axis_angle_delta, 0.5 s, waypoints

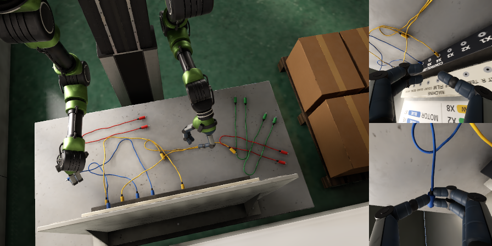R 358 -328 933, 25 -19 -95, 84 52 12, 4, tips 0 -9 126, 12 13 130, -12 12 131. L 361 198 1064, 38 -38 -84, 71 70 1, 25, tips 0 22 129, 12 -20 130, -12 -20 130. Base. Camera 694 88 2153, -37 8 -93, 19 98 0

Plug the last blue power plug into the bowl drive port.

right position: 0.7 4.4 6.7; rotation: -0.14 -0.05 0.99 23.8; gripper: 0.0; thumb: 0.0 1.3 -0.9; index: 0.0 -1.4 -0.8; middle: 0.0 -1.5 -0.9
left position: 0.0 0.0 0.0; gripper: 2.5; thumb: 0.0 0.1 0.0; index: 0.0 -0.1 0.0; middle: 0.0 0.0 0.0
base: 0.0 0.0 0.0
